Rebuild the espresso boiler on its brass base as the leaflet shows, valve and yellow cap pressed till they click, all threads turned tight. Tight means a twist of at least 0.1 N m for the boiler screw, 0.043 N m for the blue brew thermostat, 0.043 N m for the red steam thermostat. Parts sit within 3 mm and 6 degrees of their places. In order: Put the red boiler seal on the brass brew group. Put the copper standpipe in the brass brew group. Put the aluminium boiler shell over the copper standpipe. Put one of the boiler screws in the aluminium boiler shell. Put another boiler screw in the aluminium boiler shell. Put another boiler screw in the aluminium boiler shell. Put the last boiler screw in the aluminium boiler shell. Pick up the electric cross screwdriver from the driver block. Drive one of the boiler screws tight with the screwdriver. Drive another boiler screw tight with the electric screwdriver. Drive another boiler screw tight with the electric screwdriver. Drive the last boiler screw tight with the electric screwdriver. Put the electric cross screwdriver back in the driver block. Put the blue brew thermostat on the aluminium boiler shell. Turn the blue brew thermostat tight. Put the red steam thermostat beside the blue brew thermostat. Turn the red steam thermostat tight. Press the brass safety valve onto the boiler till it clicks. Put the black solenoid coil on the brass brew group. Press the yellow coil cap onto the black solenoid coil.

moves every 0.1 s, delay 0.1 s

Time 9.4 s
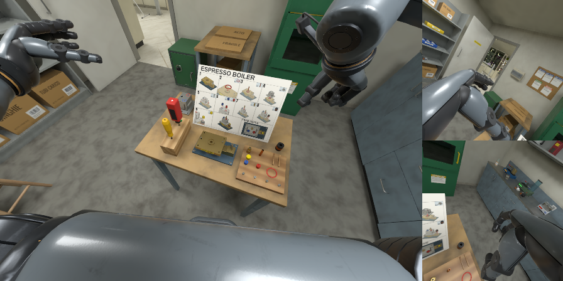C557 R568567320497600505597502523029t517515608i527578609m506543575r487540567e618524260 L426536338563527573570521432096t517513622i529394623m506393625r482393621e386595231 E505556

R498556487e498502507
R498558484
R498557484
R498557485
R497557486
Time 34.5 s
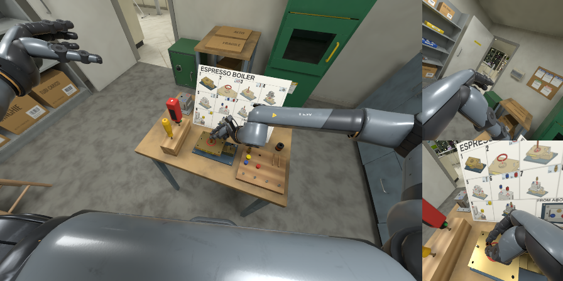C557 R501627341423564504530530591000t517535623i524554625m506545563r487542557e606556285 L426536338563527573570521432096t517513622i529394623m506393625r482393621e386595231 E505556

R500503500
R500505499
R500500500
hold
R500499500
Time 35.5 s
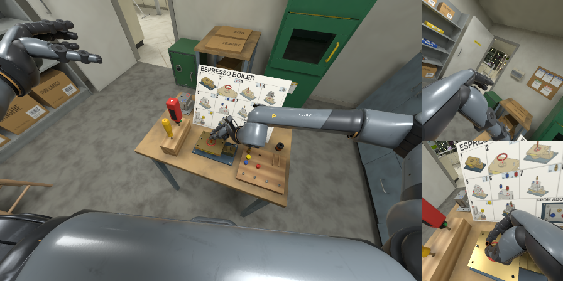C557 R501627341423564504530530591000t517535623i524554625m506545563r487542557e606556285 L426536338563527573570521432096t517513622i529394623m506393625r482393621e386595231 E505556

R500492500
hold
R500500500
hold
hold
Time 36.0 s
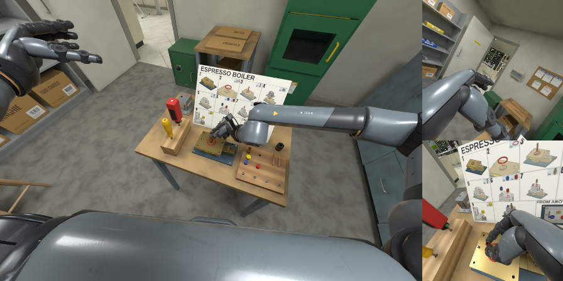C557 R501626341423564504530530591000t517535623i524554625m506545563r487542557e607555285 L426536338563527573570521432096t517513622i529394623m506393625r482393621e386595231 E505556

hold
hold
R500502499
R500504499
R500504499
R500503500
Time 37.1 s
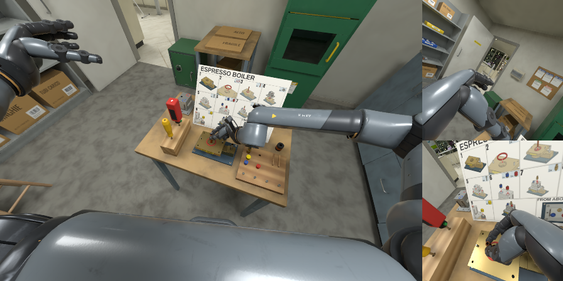C557 R501628341423564504530530591000t517535623i524554625m506545563r487542557e606557285 L426536338563527573570521432096t517513622i529394623m506393625r482393621e386595231 E505556

R500502500
R500504500
R500500500
hold
hold
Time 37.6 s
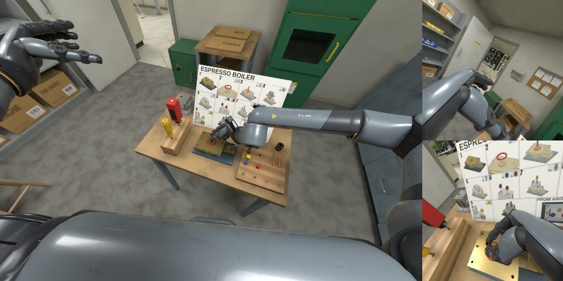C557 R502628341423564504530530591000t517534623i524554625m506545563r487542557e606557285 L426536338563527573570521432096t517513622i529394623m506393625r482393621e386595231 E505556

hold
hold
hold
R500496500
R500493500
hold
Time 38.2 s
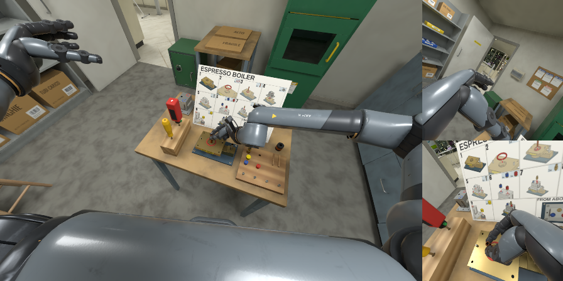C557 R501627341423564504530530591000t517534623i524554625m506545563r487542557e606556285 L426536338563527573570521432096t517513622i529394623m506393625r482393621e386595231 E505556

R500500499
hold
hold
hold
R500501500
R500502501501499500500
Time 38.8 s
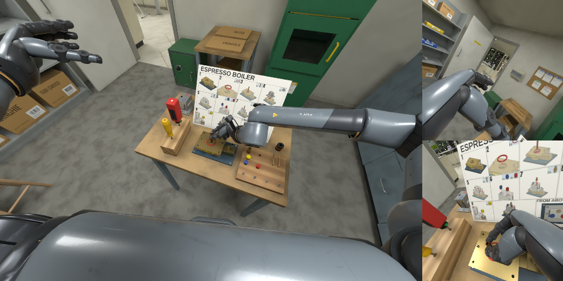C557 R501627340423564504530530591000t517534623i524554625m506545563r487542557e607556285 L426536338563527573570521432096t517513622i529394623m506393625r482393621e386595231 E505556

R499502501
R499502500
R500502500
hold
R500501500
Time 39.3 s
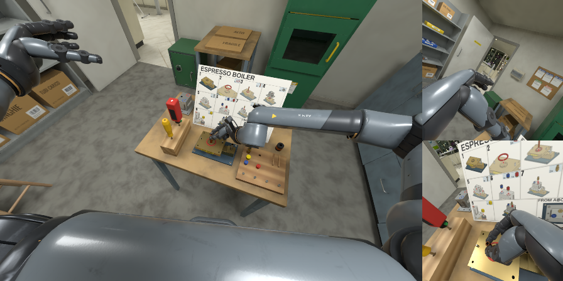C557 R501628341423564504529529591000t517534623i524554625m506545563r487542557e606557285 L426536338563527573570521432096t517513622i529394623m506393625r482393621e386595231 E505556

R500502500
hold
R500500500
hold
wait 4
R500497500
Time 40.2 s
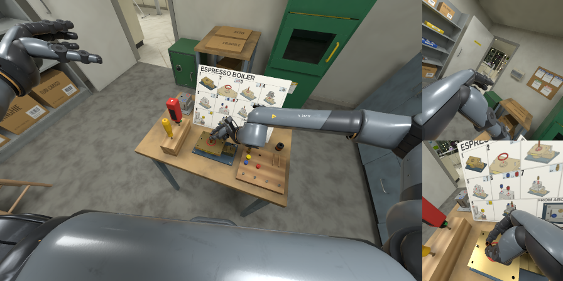C557 R501628341423564504529529591000t517534623i524554625m506545563r487542557e606557285 L426536338563527573570521432096t517513622i529394623m506393625r482393621e386595231 E505556

R500494500
R500496500
R500500499
R500502499
R500501500
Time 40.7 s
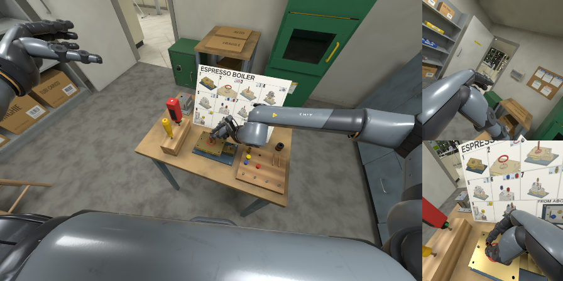C557 R501627341423564504529529591000t517534623i524554625m506545563r487542557e606556285 L426536338563527573570521432096t517513622i529394623m506393625r482393621e386595231 E505556

hold
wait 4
R500501500
R500502500
R500502500
R500502500
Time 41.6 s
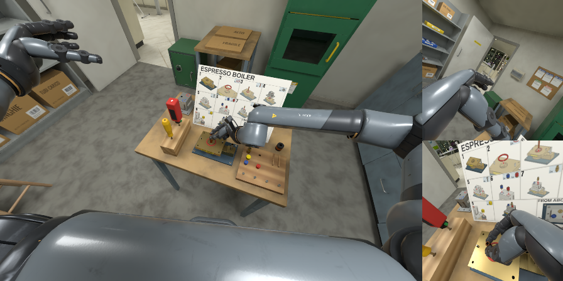C557 R501628341423564504529529591000t517534623i524554625m506545563r487542557e606557285 L426536338563527573570521432096t517513622i529394623m506393625r482393621e386595231 E505556

hold
R500501500
R500502500
R500503500
R500500500
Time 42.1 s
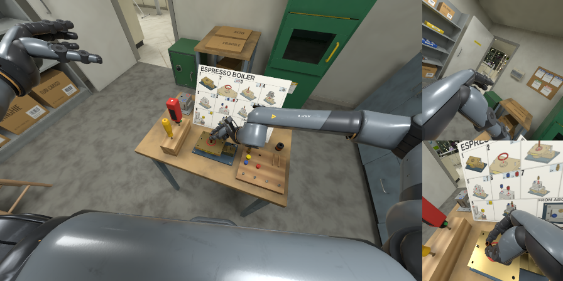C557 R501628341423564504529529591000t517534623i524554625m506545563r487542557e606557285 L426536338563527573570521432096t517513622i529394623m506393625r482393621e386595231 E505556

hold
hold
hold
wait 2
R500497500
R500494500
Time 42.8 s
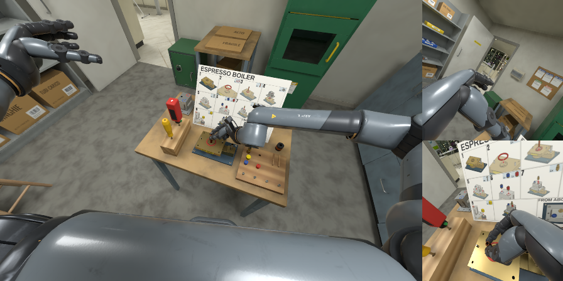C557 R501628341423564504529529591000t517534623i524554625m506545563r487542557e606557285 L426536338563527573570521432096t517513622i529394623m506393625r482393621e386595231 E505556

R500496500
R500500500
hold
R500501500
hold
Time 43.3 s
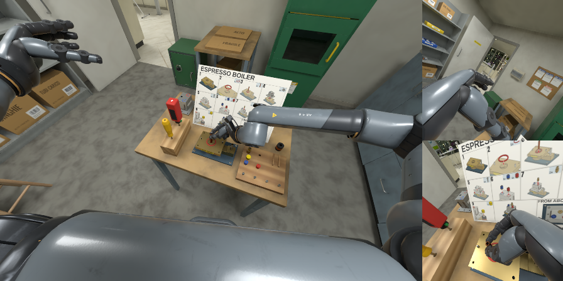C557 R501627341423564504529529591000t517534623i524554625m506545563r487542557e606557285 L426536338563527573570521432096t517513622i529394623m506393625r482393621e386595231 E505556

hold
hold
R501500499499501499500
R501500498
R500501499500500500500
R500502500
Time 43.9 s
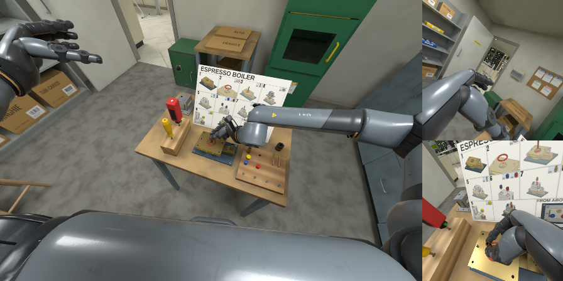C557 R501627340424565504530530591000t517534623i524554625m506545563r487542557e606557285 L426536338563527573570521432096t517513622i529394623m506393625r482393621e386595231 E505556

hold
R501501500
R501502500
R500502500
R500502499
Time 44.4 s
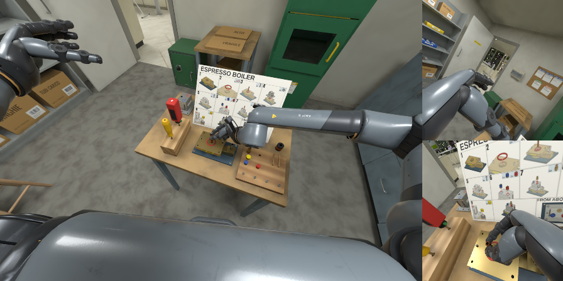C557 R501628341424565504530530591000t517534623i524554625m506545563r487542557e606557285 L426536338563527573570521432096t517513622i529394623m506393625r482393621e386595231 E505556

R500503499
R500500500
hold
hold
hold
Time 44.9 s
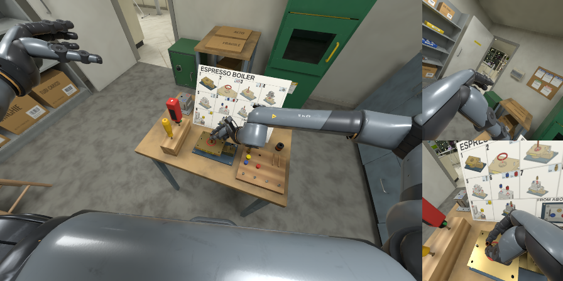C557 R501628341424565504530530591000t517534623i524554624m506545563r487542557e606557285 L426536338563527573570521432096t517513622i529394623m506393625r482393621e386595231 E505556

hold
hold
R500497500
R500495500
hold
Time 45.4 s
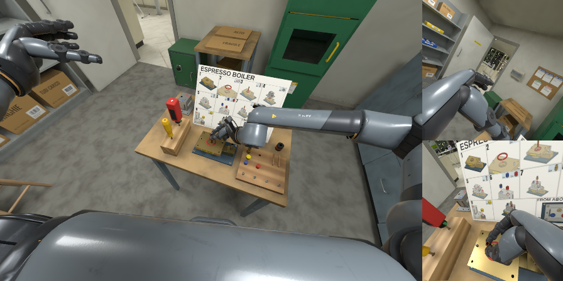C557 R501628340424565504530530591000t517534623i524554624m506545563r487542557e606557285 L426536338563527573570521432096t517513622i529394623m506393625r482393621e386595231 E505556

R500500500
hold
hold
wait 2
R499500500
R499501500
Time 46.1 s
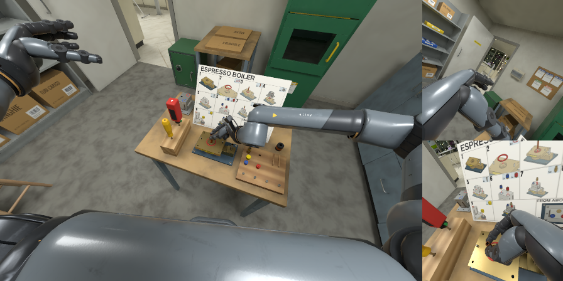C557 R501627340424565504530530591000t517534623i524554624m506545563r487542557e606557285 L426536338563527573570521432096t517513622i529394623m506393625r482393621e386595231 E505556

R500502500
R500502500
R500502500
hold
R500501499
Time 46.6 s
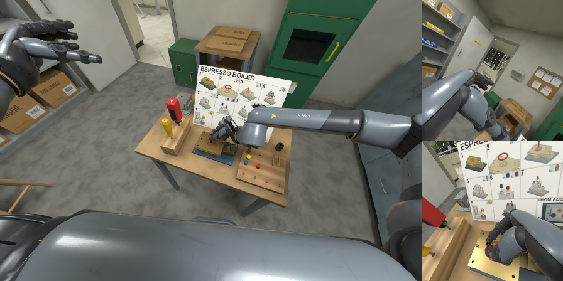C557 R501628341424565504530530591000t517534623i524554624m506545563r487542557e606557285 L426536338563527573570521432096t517513622i529394623m506393625r482393621e386595231 E505556

R500502499
R500503500
R500500500
hold
hold
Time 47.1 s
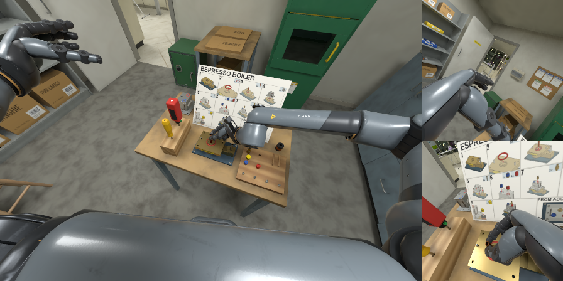C557 R501628341424564504530530591000t517534623i524554624m506545563r487542557e606557285 L426536338563527573570521432096t517513622i529394623m506393625r482393621e386595231 E505556

hold
hold
hold
R500497500
R500495500
hold
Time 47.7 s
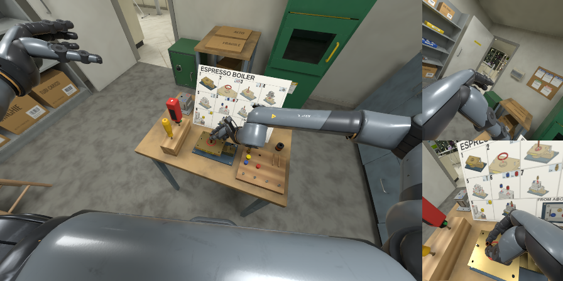C557 R501628340424565504530530591000t517534623i524554624m506545563r487542557e606557285 L426536338563527573570521432096t517513622i529394623m506393625r482393621e386595231 E505556

R500500500t502513496i499489495
hold
hold
hold
hold
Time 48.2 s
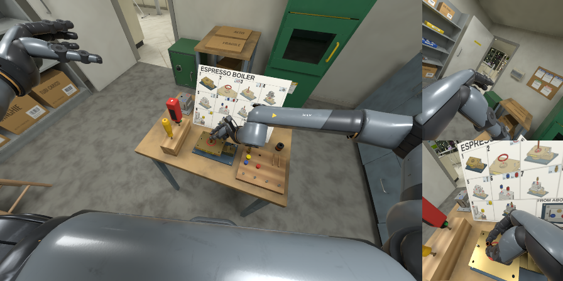C557 R501627340424565504530530591000t516535623i524554624m506545563r487542557e606557285 L426536338563527573570521432096t517513622i529394623m506393625r482393621e386595231 E505556

R501500501500500501500
R502501501
hold
R500502500
hold
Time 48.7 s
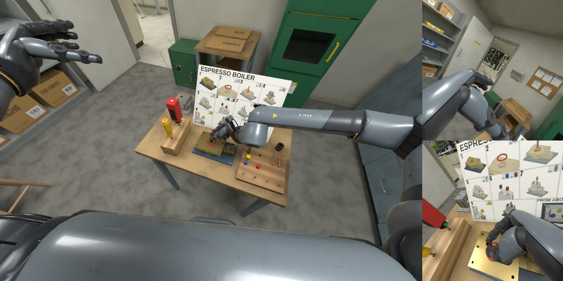C557 R502627341423564504529530591000t516535623i524554624m506545563r487542557e607557284 L426536338563527573570521432096t517513622i529394623m506393625r482393621e386595231 E505556

R500502500t504512497i499488495
hold
R500502500
R500502500
R500503500
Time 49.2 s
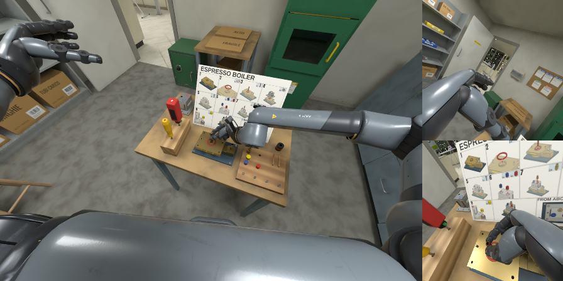C557 R501628341423564504529530591000t516535623i524554625m506545563r487542557e606558285 L426536338563527573570521432096t517513622i529394623m506393625r482393621e386595231 E505556

R500504500
R500505500
R500505500
R500505500
R500505500
